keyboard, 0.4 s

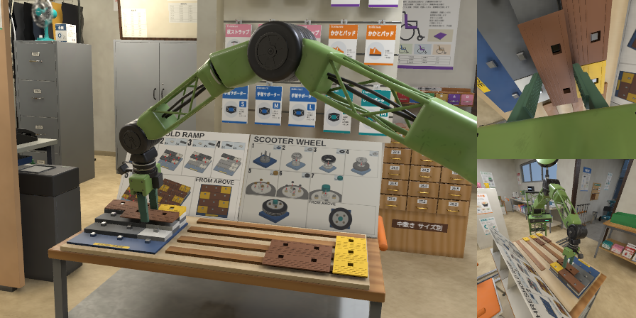R -242 417 1309, 5 98 21, 23 -21 95, 56. Base. Camera 478, 1 19 98, 100 -3 0

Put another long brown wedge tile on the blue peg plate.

> f6 w1 x9
